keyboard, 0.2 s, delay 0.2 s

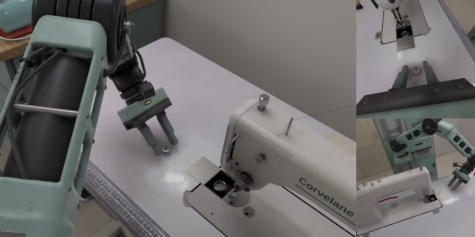R -1 605 548, 51 70 -49, -70 0 -72, 38. Camera 628, 3 69 72, 100 -5 0

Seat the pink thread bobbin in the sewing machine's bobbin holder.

> x22
